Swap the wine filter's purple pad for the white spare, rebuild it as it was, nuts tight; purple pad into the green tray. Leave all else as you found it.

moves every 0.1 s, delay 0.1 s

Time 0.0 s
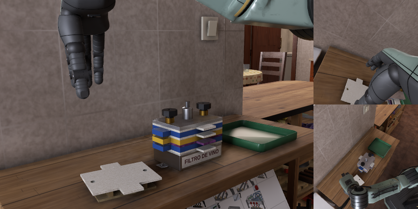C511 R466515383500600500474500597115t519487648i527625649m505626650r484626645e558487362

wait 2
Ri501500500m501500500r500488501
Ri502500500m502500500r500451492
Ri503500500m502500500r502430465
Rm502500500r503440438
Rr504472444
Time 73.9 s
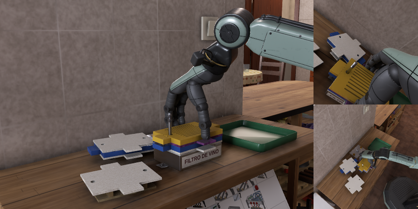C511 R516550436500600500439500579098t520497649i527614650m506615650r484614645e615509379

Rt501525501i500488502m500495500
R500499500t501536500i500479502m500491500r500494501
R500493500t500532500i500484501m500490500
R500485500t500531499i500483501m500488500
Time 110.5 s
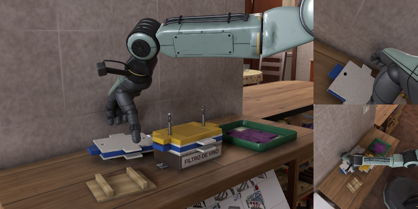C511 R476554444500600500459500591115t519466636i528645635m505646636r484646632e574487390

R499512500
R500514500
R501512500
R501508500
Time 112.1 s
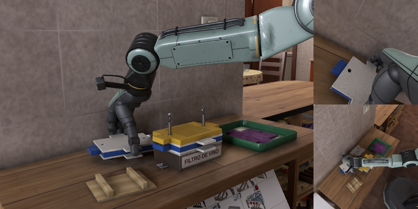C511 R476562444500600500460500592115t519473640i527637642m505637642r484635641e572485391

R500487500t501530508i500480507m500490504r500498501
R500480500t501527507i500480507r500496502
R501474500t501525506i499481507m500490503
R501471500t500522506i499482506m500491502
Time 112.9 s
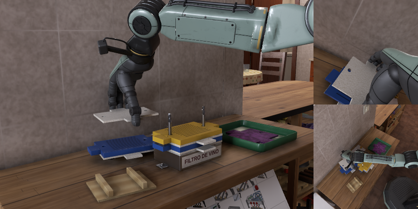C511 R479542443499600500458499591115t520476641i528638642m505638642r484631643e576489390

R531474495499495499500t499508502i500490504m500495501
R535477494499494499500t499507502
R541487493500493499500t499506502i500491504
R546498493500492499500
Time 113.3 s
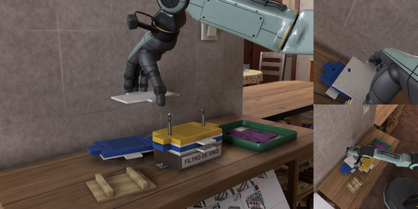C511 R493531440499600500451499587115t520476641i528639641m505639642r484631643e587497387

R547508493500492499500i499490504
R544513493499493500500t498505502m500495502
R534514495499494500500t498505501i500491503
R522511497500496499500m500496501
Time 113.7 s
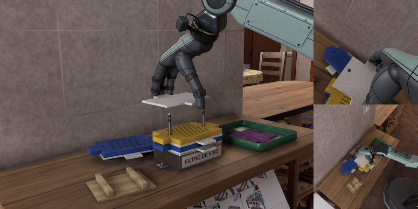C511 R513535436499600500440499580115t519475641i527638642m505638643r484631643e609507381

R510507498t499505501i500492503
Rt500506502
Rt500507502i499490504m500495501
Rt500508503
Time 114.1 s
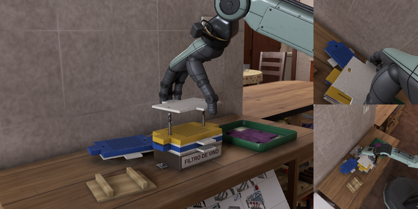C511 R516536435500600500439500580115t519476640i528639641m505639642r484631643e612508380

hold
R500503501
R500507501
R501509500
R501509500
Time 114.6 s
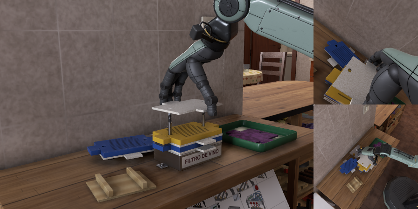C511 R516538436500600500439500580115t519475641i527638642m505638642r484631643e612508380

R500512500
R500514500
R500515499
R500513500
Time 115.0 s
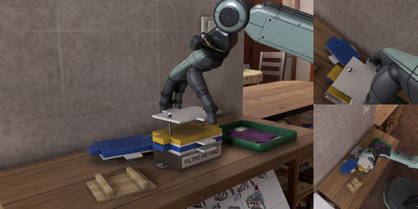C511 R516543436500600500439500580115t519475641i527638642m505638642r484631643e613508380

R500508500t499508502i500490504m500496501
hold
hold
hold
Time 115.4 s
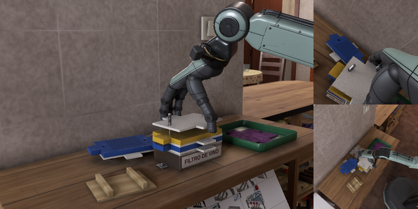C511 R516547435500600500439500580115t520476641i528639641m505639642r484631643e614509379

hold
R500505500
R500510500
R501511500
R501509500
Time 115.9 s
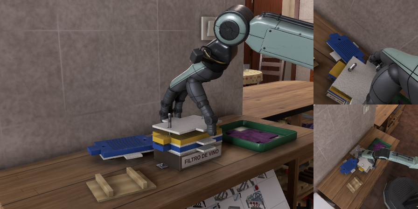C511 R516550435500600500439500580115t520476641i528639641m505639642r484631643e615509379

R500505500t498508503m500495502
hold
hold
hold
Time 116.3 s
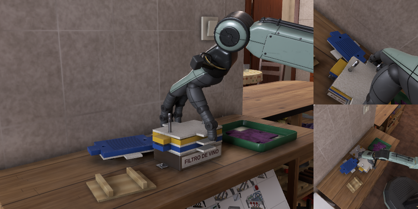C511 R516552436500600500439500580115t518475641i528639642m505639643r484631643e615509379

Rt498505502i500495502m500498500
Rt501500500i500501500m500500499
Rt501500500m500501500r500501500
Rt498499499i500501499m500501499r500501499
Rt499499499r500502499
R500499500t501498499i500500499m500501499r500502498
R500491500500501500500t502495497i500505496m500505496r500506496
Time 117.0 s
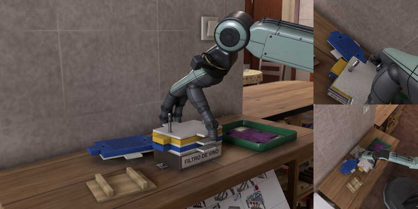C511 R516552435500600500439500580115t517474640i528641640m505641641r484632642e615509379

R499482500t499492495i500507493m500506495r500511492
R497474501t500494496i500505495r500512492
R493470502i500501498m500502498r500508494
R479472504500503500500m500500499r500504497
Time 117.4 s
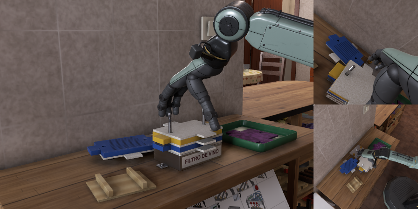C511 R516545436500600500440499580115t518466635i528646635m505646637r484643635e614508379

R464478506499506500500
R454485508499507499500t501500501i499499501
R451492508500507499500
R455506507501507500500
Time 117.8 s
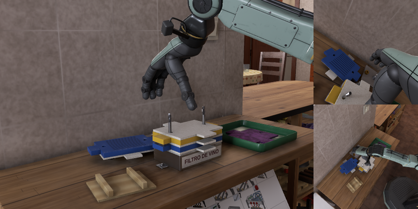C511 R502535439500600499446501584115t519466635i528646635m505646636r484646632e598503385

R463520506501506501500
R469529505500505501500
R474532505500504501500
R478531504501503501500
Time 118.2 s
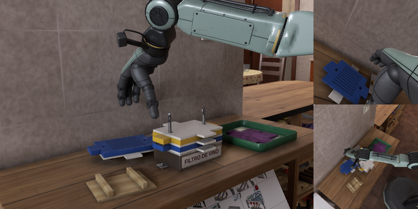C511 R484542442501600499455501589115t520466636i527645635m505646636r484646632e582494389

R483526503501503501500
R489518501
R496510500
hold
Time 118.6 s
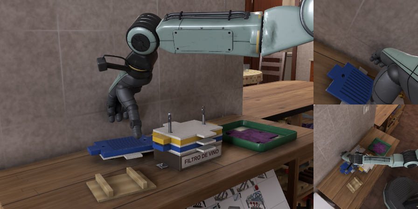C511 R476553444501600500458501591115t520466636i527645636m505646636r484646632e573487390

hold
R500500500500500501500
R500502500t500502501i500498502m500498502r500497502
R501509500t500506503i500495505m500494505r500494505
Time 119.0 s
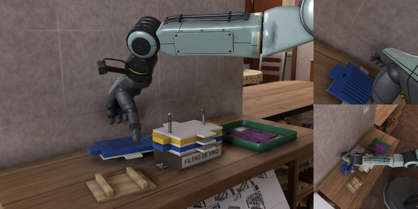C511 R476553444500600500458500591115t520466636i527645636m505646636r484646632e574487390

R502514500500501500500t500509505i500491507m500491507r500491507
R501514500t500511506i500489508m500489508r500489508
R500511500i500488507m500489507r500489507
R500506500t500505503i500489507m500489507r500489506
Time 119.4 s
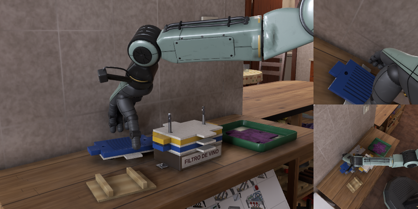C511 R477558444500600500459500591115t519474641i527637643m505637643r484637639e573487391

Rt500503502i500493504m500489505r500489504
Rt500505503i500495503m500495503r500495502
Rt500507504i500495502m500495501r500497501
Rm500497500r500498500
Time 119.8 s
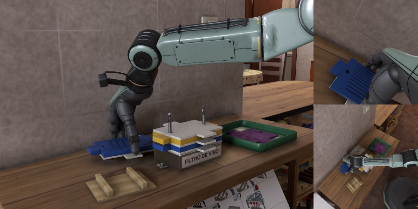C511 R477560444500600500459500591115t519482645i527626649m505625650r484625645e573487391

Rt500506502i501495500m500495499r500495500
Rt500507502i501494500m500493500r500492500
Rt500509501i500492499m500490500r500495500
Rt500508501i500494499m500495501r500495500
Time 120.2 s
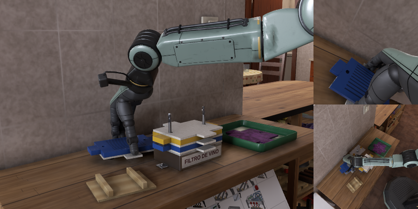C511 R477560444500600500459500591111t519489648i527618651m506620650r484620645e573487391

Ri500500499m500495500r500495500
Rt500501500i500501500m499500500
Rt500515502i500492501m500495500r499494500
Rt501529502i500484501m500492500
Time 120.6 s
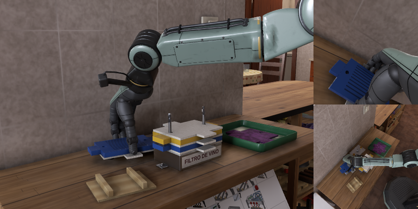C511 R477560444500600500459500591099t520496649i527614650m505614650r484613645e573487391

R500497500t501535501i500480501m500490500r500495500
R500490500t501532500r501494501
R500481500m500490499
R500473500t500531500
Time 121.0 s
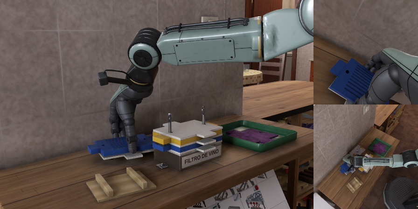C511 R477558444500600500459500591094t520499650i527612650m505613650r484612645e574487390

R501470500t499530500i499482500r500495500
R501470500m500491499r500496500
R502470500t499529500
R508468499500498500500t499528501i500484501m500493500
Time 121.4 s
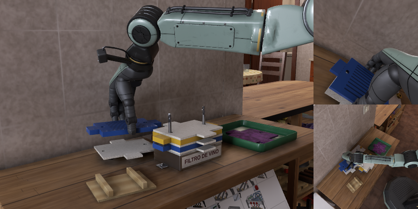C511 R477546444500600500459500591094t520498649i527611650m505612650r484611646e575488390

R518469497500497499500t499526501i500485501
R528474495500495499500t499525501i500486501m500494500
R535480494500494500500
R542486493499493500500t498524501
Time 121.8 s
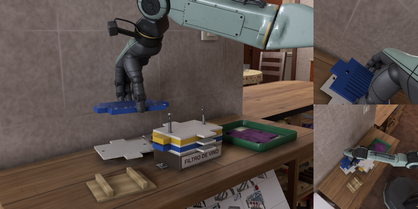C511 R484533442500600500455499589094t520498649i527612650m505612650r484611646e581493389

R547490493499492499500
R549496493500492499500
R549501492500492499500
R540507494499494499500
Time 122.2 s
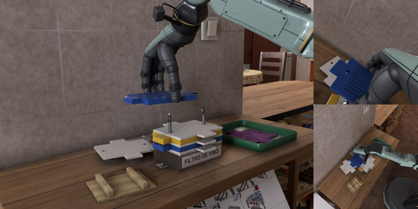C511 R506528438499600501444499583095t519498649i527612650m505612650r484611645e603505383

R526510496499496499500
R513508498500498499500
hold
R500501500
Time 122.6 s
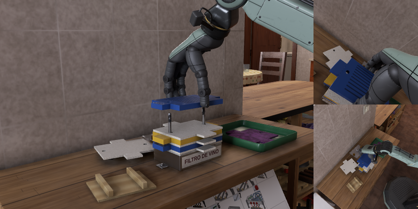C511 R516531436500600500439500580094t519498649i527612650m505612650r484611645e610507381

hold
hold
R500503500
R499508500
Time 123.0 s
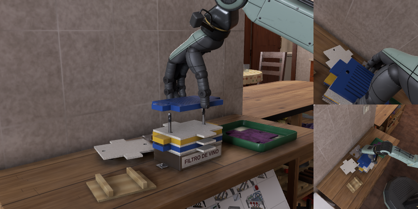C511 R516532436500600500440500580094t519498649i527612650m505612650r484611645e610507381

R499512500
R500513500
R501515500
R500517501
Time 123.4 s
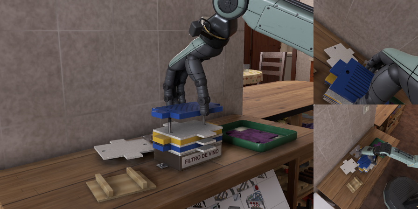C511 R516537436500600500440500580094t519498649i527612650m505612650r484611645e611508380

R500512500
hold
R500500500
hold
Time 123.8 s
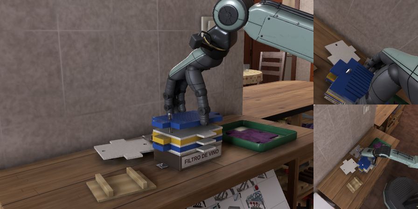C511 R516542436500600500440500580095t519498649i527612650m505612650r484611645e613508380

hold
R501503500
R501507500
R500509500
R500508500
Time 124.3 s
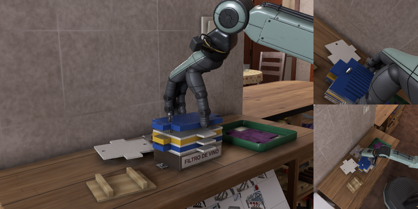C511 R516543436500600500439500580095t519498649i527612650m505612650r484611645e613508380

R500505500
hold
hold
Rt500516501i500491501m500495500r501497500
Rt500504500i500498500m500499500r500499500
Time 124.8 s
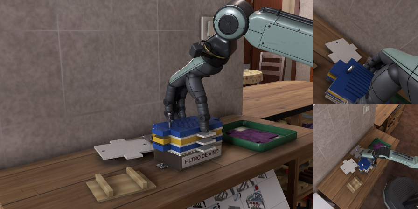C511 R516546436500600500440500580095t519498649i527612650m505612650r484611645e614508379

Rt500499500i500501500m500501500r500501500
hold
Rt500500501i500501500m500501500r500501500
R500499500t500500501i500501500m500501500r500502500
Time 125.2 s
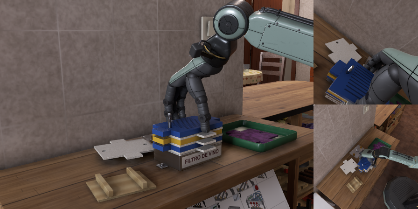C511 R516546436500600500440500580098t519496649i527613650m505613650r484612645e614508379

R500491500t500497500i500504500m500504500r500504500
R500482500t500492498i500507500m500509500r500510500
R496474500500501500500t500489496i500509499m500512499r500513499
R489470501500502500500t500486494i500512496m500513497r500514497
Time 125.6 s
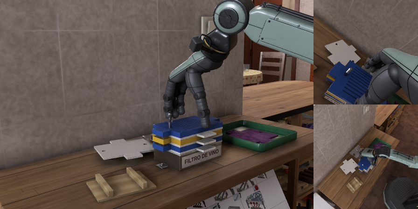C511 R516540436500600500440500580110t519491648i527619650m505620650r484620645e612508380

R474473504500504500500t501488494i500513495m500512495r500512495
R460479507500506500500t500489494i500513493m500511494r500511494
R452488508500507499500t500489494i500512493m500511493r500510494
R450497508500508500500t498488494i500511492m500511492r500510494
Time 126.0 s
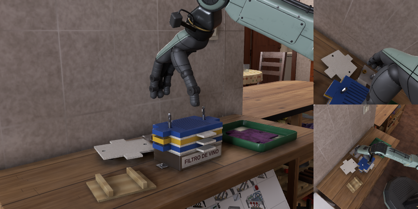C511 R505530438500600500445500583115t520477642i527633645m505633645r484634641e600504384

R456510507500507501500t499491495i500509493m501509493r500509493
R462521505500506501500t500495496
R470531504500505501500t501499499
R476537504501504501500t501501500
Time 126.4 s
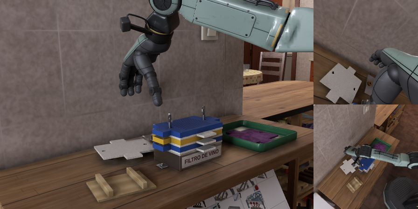C511 R484536442501600499455501589115t519465635i527645636m506645636r484645632e580492389

R482541503r500501500
R487541502501501501500
R493537501500501501500
R498526500
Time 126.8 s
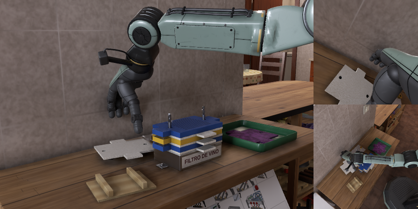C511 R477551444501600500458501591115t520466636i527645636m506646636r484647632e574488390

R501514500
R501506500
hold
hold
